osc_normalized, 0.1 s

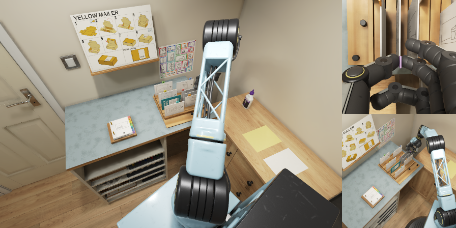R 568 -577 136, 20 39 -90, 93 -35 6, 0, tips 0 -10 174, 30 19 178, 0 10 175, -30 -25 119. Camera 1 154 907, 51 -41 -76, -63 -78 0

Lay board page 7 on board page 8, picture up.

[0.000, 0.000, 0.051, 0.000, 0.000, 0.000, 1.00, 0.000, 0.000, 0.000, 0.000, 0.000, 0.000, 0.000, 0.000, 0.000, 0.000, 0.000, 0.000]
